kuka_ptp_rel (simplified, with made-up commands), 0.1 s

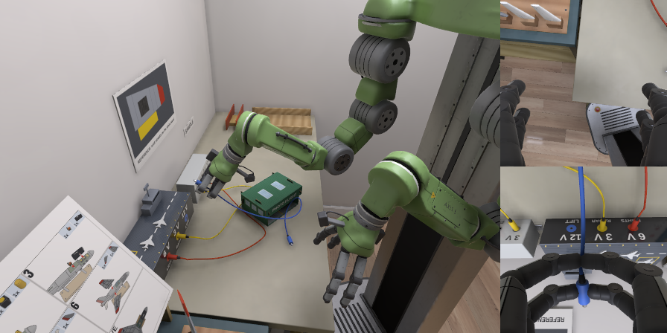R joints -12 -9 47 89 20 -118 -25, 579 -179 198, 54 -23 -81, 37 93 -1, 0, tips 19 -8 130, 18 4 130, -18 11 129, -18 -13 130. L joints -10 -54 61 122 52 -138 135, 346 152 188, 34 -6 -94, -29 -96 -5, 126, tips 18 74 147, 18 -74 147, -18 -74 147, -18 74 147. Torso joints 739. Base. Camera 596 500 732, -18 -80 -57, -97 24 -3

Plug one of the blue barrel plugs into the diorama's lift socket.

R: PTP_REL {A1 2.24, A2 3.47, A3 -0.23, A4 -6.57, A5 5.19, A6 -3.09, A7 0.94}
